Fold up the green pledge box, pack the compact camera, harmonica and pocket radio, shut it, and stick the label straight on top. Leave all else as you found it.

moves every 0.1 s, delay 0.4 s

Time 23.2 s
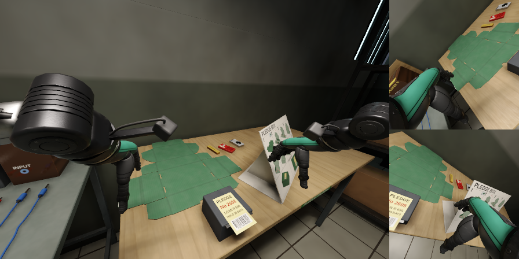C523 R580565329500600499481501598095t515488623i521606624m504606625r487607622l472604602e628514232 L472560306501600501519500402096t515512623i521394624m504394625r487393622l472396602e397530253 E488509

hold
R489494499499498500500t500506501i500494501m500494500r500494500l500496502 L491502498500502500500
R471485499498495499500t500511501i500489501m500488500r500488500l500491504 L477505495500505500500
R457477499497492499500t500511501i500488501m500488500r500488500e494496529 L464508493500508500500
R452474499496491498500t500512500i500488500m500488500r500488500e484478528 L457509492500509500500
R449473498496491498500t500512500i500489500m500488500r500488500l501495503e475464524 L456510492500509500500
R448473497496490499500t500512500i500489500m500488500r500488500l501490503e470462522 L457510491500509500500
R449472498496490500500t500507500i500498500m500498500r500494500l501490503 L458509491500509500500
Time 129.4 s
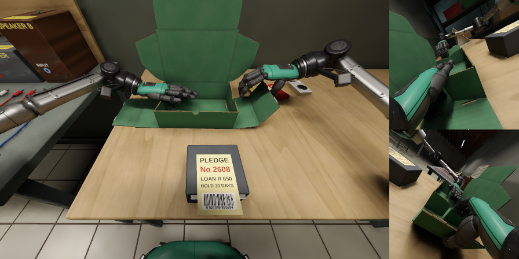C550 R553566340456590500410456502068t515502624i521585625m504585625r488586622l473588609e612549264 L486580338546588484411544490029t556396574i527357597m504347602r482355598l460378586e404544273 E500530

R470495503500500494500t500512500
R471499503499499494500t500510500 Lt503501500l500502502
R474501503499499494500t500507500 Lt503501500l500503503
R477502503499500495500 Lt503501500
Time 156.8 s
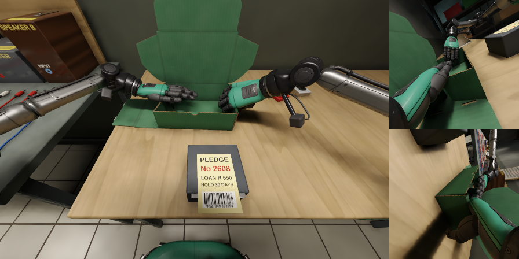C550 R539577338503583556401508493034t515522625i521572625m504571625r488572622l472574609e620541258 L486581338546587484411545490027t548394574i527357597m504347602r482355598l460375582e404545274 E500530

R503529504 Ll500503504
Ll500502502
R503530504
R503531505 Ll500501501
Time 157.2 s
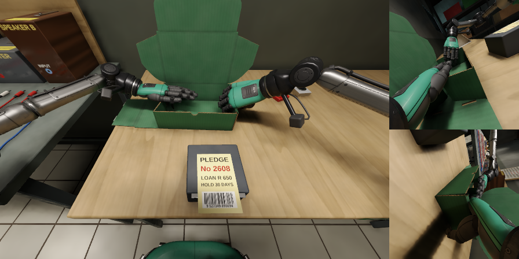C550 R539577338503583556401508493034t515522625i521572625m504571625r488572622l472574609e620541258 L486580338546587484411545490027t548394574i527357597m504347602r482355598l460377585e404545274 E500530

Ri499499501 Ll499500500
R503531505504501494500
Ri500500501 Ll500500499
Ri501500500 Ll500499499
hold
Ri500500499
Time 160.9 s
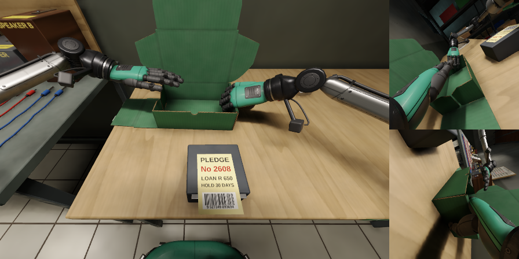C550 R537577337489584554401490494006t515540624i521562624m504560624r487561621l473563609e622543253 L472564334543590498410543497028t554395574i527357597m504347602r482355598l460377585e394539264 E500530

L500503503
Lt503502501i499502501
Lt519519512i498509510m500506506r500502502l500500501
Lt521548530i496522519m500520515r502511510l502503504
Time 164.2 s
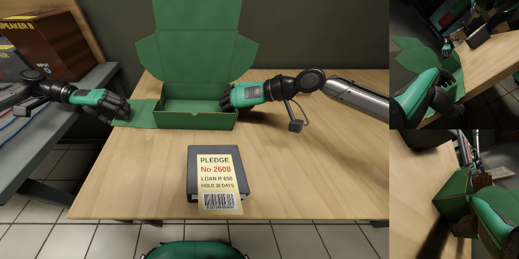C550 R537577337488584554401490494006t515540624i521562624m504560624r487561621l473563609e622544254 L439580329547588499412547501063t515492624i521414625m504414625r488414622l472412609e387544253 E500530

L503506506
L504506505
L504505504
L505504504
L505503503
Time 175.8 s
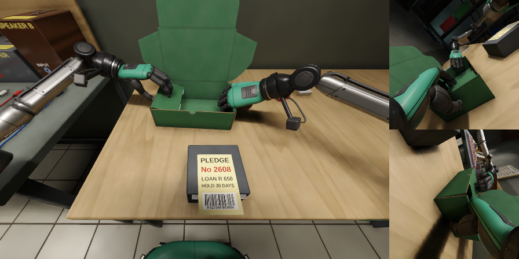C550 R537577337494585553400496494005t514541623i521563624m504561625r487560621l473563609e621543256 L477567342548587497413549505046t515481624i521421625m504419625r488424622l472421609e405551272 E500530

Lt500498500i500504500m500502500r500501500l500502500
Lt500496499i500506500m500503500r500502499l500502500
L500502502t500495499m500503500l500502500
Lt500494499i500507499m500503500l500502500
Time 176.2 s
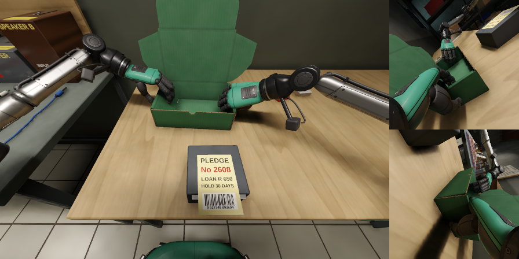C550 R536578338494585553400496494005t514541623i521563624m504561625r487560621l473563609e621543256 L477571342528596498404528506035t516474623i521425625m504423624r488425622l472426609e406546274 E500530

Lt500493499i500507499m500503500r500501500l500502500
Lt500491498i500508499m500503500l500502500
Lt501490498i500508499m500504500r500501500l500502500
Lt501489497i499509498m500504499r500501500l500503500
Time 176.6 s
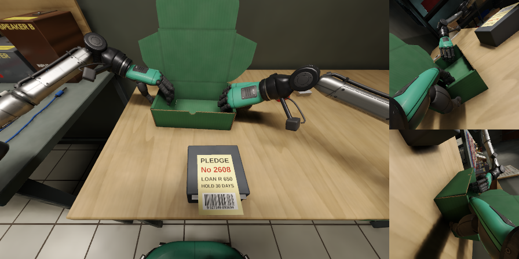C550 R537578338494585553400496494005t514541623i521563624m504561625r487560621l473563609e621543256 L477572342526596498404526506030t516472623i521428625m504426625r488427621l472428609e406546274 E500530

Lt501488497i499509498m500504499r500501500
Lt501486496i500509498r500501500l500502500
L502503502500500502500t501491498i500505499m500501500
L503506503500500506500t500495499i500502499l500501500
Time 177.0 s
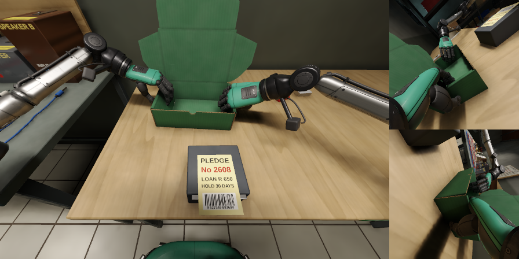C550 R537578338494585553400496494005t514541623i521563624m504561625r487560621l473563609e621543256 L476572342526596498404526506025t516470623i521431625m504429625r488428621l473431609e406546274 E500530

L504509502500501509500t500499500i500501500m500499501
L504511502500501510500t499500500i500501500m500498501
L503512502500500509500t500501500i500500501
L502509502500500507500t500501500
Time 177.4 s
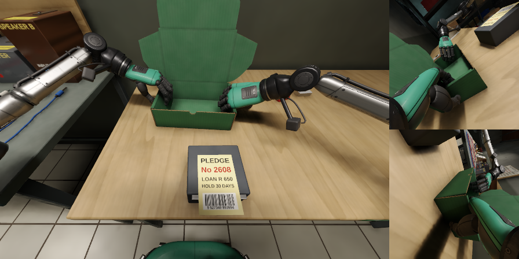C550 R537578338493585553400496494005t514541623i521563624m504561624r487560621l473563609e621543256 L476572342525597499403525506019t516468623i521434625m504433624r488429621l473433609e406546274 E500530

L501506502500500504500t500501500i500501500m500499500
L500504503r500499500
Lt500501500
hold
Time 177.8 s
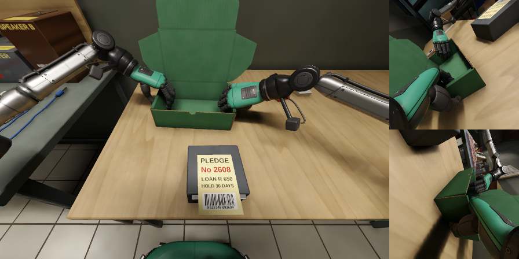C550 R537578338494585553400496494005t514541623i521563624m504561625r487560621l473563609e621543256 L477575342512599499401512506024t515470624i521432625m504431625r488429621l473434609e408544276 E500530

hold
L499505502500500501500t501489498i500508498m500503499r500501500
L498507502500500502500t503473491i499516495m500507498r500503500
L498508502t503470488i499519494m500509497
L497508502t503471488i499520494m500509497r500504499l500501500
L497507503499500498500t503471487i499520493m500509497r500504499
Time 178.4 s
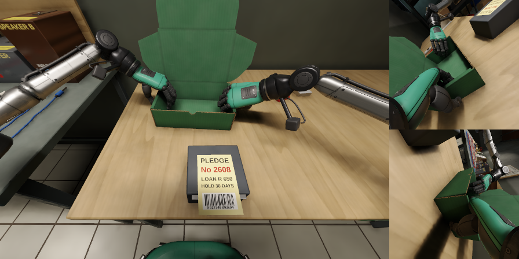C550 R536578338494585553400496494005t514541623i521563624m504561625r487560621l473563609e621543256 L477576342509600499401509506027t515472624i521431626m504430625r488428621l473434609e409544276 E500530

L496506503499500495500t504471487i499521493m500510497
L495506503499500492500t504470487i499522493l500502500
L495505503499499490500
L496503503498499489500t504470486i499523492m501511497r500504499l500503500
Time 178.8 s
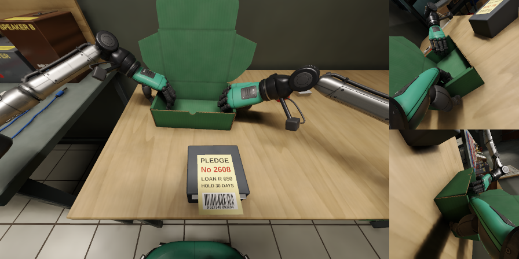C550 R536578338494585553400496494005t514541623i521563624m504561625r487560621l473563609e621543256 L476576342508600500401508507021t515467623i521432625m504431624r488431621l472434609e408544276 E500530

L497502503498500488500t504471486i500523492m501511497r500504499l501504499
L499501503499500489500t504471485i500521492r500503500l501505499
L500500502499499492500t504470485i500516494r500502500
L500500502499499494500t504469483r500502500l499504500
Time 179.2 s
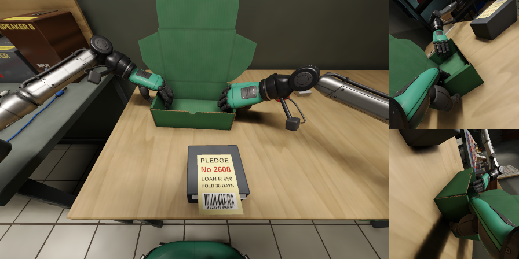C550 R537578338494585553400496494005t514541623i521563624m504561625r487560621l473563609e621543256 L475576342519598499402519507013t515463622i521435625m504434624r488433621l472434609e407546274 E500530

Lt504467482i498516493r500503500
Lt504466481i498517493
Lt505466480i499517492m500505498r500503500l500505499
hold
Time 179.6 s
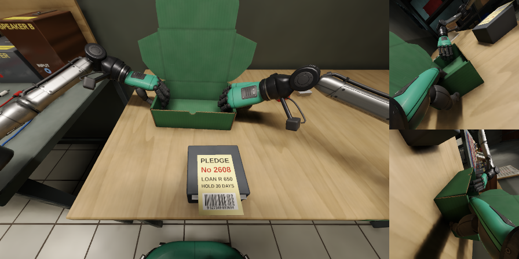C550 R536578337494585553400496494005t514541623i521563624m504561625r487560621l473563609e621543256 L474576342531595498405531507004t516461622i522442624m505441623r488437620l473435609e406549273 E500530

L501500502502497499500r500503499e493497495
L502500501506496504500
L503500499509496508500
L503502499512496510500
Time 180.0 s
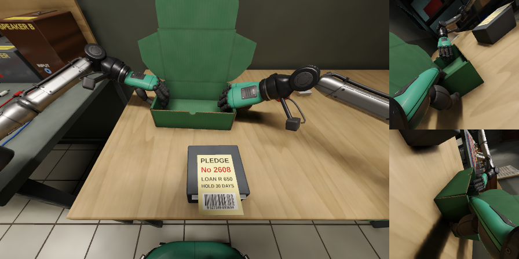C550 R536578338493585553400496494005t514541623i521563624m504561625r487560621l473563609e621543256 L474576342531595498405531508004t516461622i521442624m505441623r488440620l473435609e406550273 E500530

L503503499515497509500t503467481m500506496r501504499l501503500
L503504499518498506500
L502505499518499502500
L501505499517500498500
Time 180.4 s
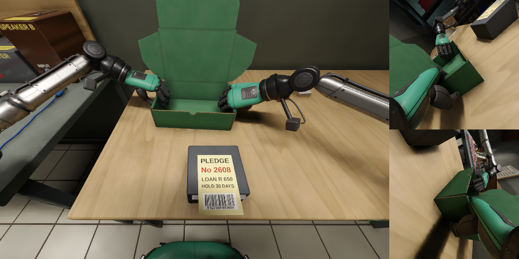C550 R537578338493584553400496494005t514541623i521563624m504561625r487560621l473563609e621543256 L474576342523597506403523507003t517460622i523442624m505441623r487440620l472437608e403547271 E500530

L501505499517501495500r500505498l501503500
L500505499516502495500
L501505500511501496500
L501505501505501498500t502467481i496516493l501504499
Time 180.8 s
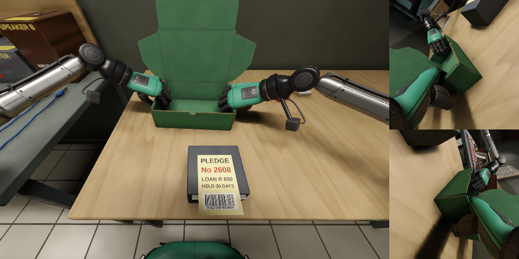C550 R537578338493585553400496494005t514541623i521563624m504561625r487560621l473563609e621543256 L475576342514594530401512507003t517460622i524443623m504441623r488440621l473439609e397546266 E500530

hold
hold
hold
L502507503t502474487i501512495m500505498l503504499
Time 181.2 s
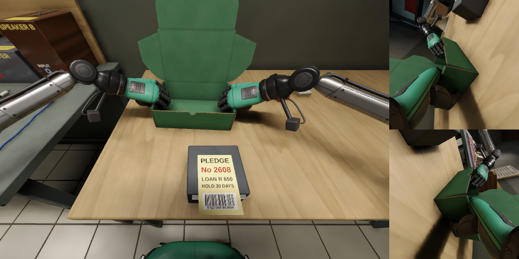C550 R537578338493585553400496494005t514541623i521563624m504561625r487560621l473563609e621543256 L475576342520585548402516512003t517460622i524443623m504441623r488440621l473438609e392549259 E500530

L502512503t501481492i501509498m500503499r501504498
L502516503t500485494i501506498m500502499r501504499
L502519503t500489496i500504499m500501500r501503499
R502522501i500498499 L502521503t502488496i500506498m500499501r500501500l500501500
L502522503t502489497i500505499
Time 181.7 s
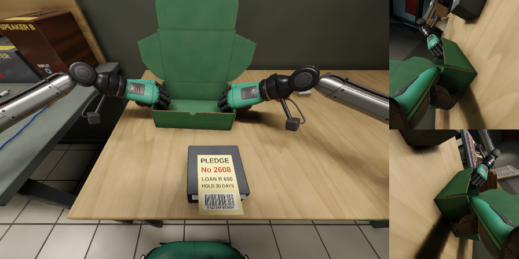C550 R537578338493585553400496494005t514541623i521563624m504561625r487560621l473563609e621543256 L474577341521585549402516513004t515460622i520442623m504441623r487440621l472438609e392549258 E500530

L502522503t502490497i500504499
Lt503491497m500499500r500501500
Lt503491497i500503499
Lt503492498
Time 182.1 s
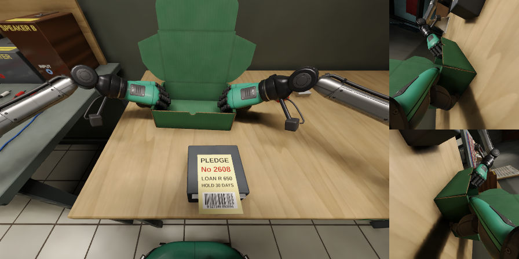C550 R537578338493584553400496494005t514541623i521563624m504561625r487560622l473563609e621544257 L475578342521584550402517512005t514461622i521442624m504440623r488440621l472438609e392550258 E500530

R502522501 L501521503
hold
Li500502499
Rt503514495 Lt503492498
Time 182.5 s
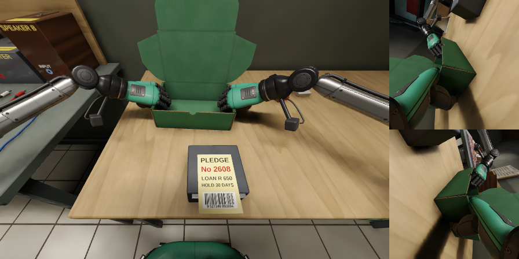C550 R537578338493585553400496494005t513541623i521563624m504561625r487560622l473563609e621544257 L475578342521584549402518512006t513462622i521442624m504439624r488440621l471438610e392550259 E500530

Rt502507498i500499500m500499500r500499500 Lt501496499i500501500l501501500
R502521501t500499500i500501500m500501500r500501500 L501519503t500501500i500500501r500499500l500499500
R502518502l500501500 L501517503i500499500m500499500
R502516502t500499500i500502500m500502500r500502500l500502500 L500514504502500501500t500501500i500498500m500498500r500498500l500498500
R502511503504500499500t500499500i500503500m500503500r500503500l500503500 L499510504503500501500t501501500i500497500m500497500r500497500l500497500
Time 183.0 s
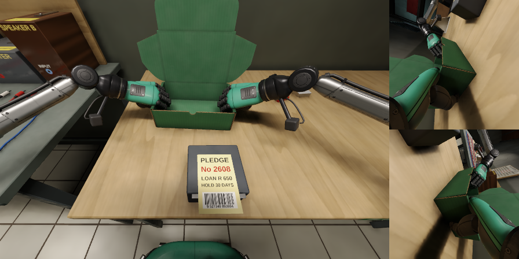C550 R536578338493585553400496494005t513541623i521563624m504561625r487560622l473563609e621544257 L475578342521585549402518512007t513462623i521442624m504439624r488440621l471438610e392550259 E500530

R503505504t500497500i500504500m500504500r500504500l500504500 L499504503504500501500t501503500i500496500m500496500r500496500l500496500
R502496503501502500500t501484500i500511501m500509500r500509500l500509500 L499495503501498501500t501513501i500490501m500490501r500489500l500490500
R501484502496506501500t502478500i500517501m500513500r500512500l500513500 L500484502496495501500t501518501i500484500m500485501r500485500l500485500
R500472500492510503500t502477500i500520501m500517500r500516500l500514500 L501472501491492500500t501521501i500481500m500481501r500484500l501482499
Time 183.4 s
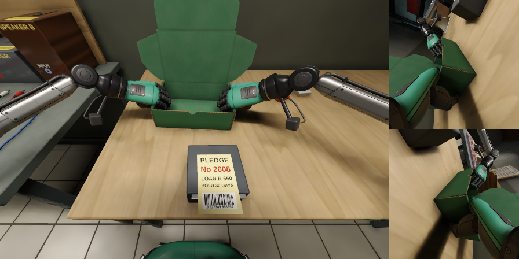C550 R536578338493585553400496494009t513539624i521564624m504563625r487562622l473565609e620543256 L475578341521585548402518512011t513464623i521440624m504437624r488438621l471436610e392550258 E500530

R500466498489512504500t501482500i500517500m500515500r500514500l500513500 L501466499489491500500t501516501i500485500r500486500l501488500
R500465498487512504500i500509500m500508500r500510500l500507500 L500465499487490500500m500494500l502494500
R500466499486512504500i500502500 L500466499487490500500l501497500e506481512
R502468495486511505500i500497500l499502500 L496469496487490500500t500502500
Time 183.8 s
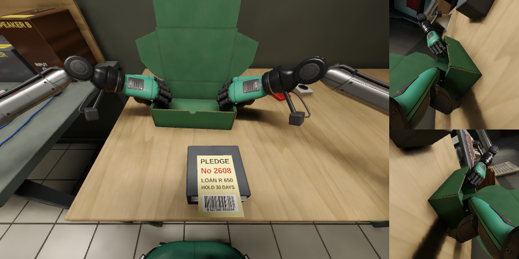C550 R537572337495586550400495500039t514522624i521579625m504575625r487573622l473577609e621542255 L474572341518587546402517506038t514479624i521427625m504424625r488425621l471423610e391548257 E500530

R507471488487512505500i500496500 L490472490487489501500i500499500
R511479479487512504500i500496500e508488490 L485478483486489500500
R515486474487512504500e513490482 L481485478486490500500
R516492473487511504500 L479492478487491500500
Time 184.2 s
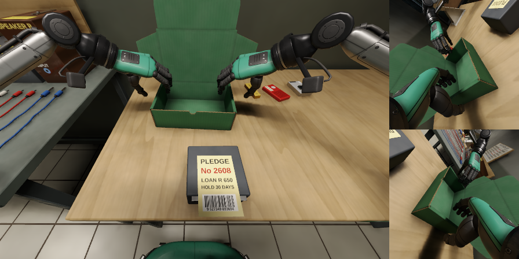C550 R537558336497594534402490519064t515508624i521591625m504585625r487585622l473586609e619537259 L474558340512594532402517489061t515491625i521415625m504415625r488414621l473413610e394542262 E500530

R515495475488510504500 L480494480489492500500
R511497482491507503500 L486497487492494500500
R505499492 L494499494
hold
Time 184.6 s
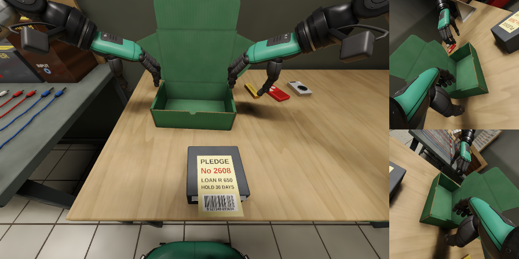C550 R542549327496598517408489538063t515508624i521586625m504585625r487586622l472588609e621533256 L467550332508599514405512471062t515492625i521415625m504415625r488414621l473412610e392536261 E500530

hold
hold
hold
hold
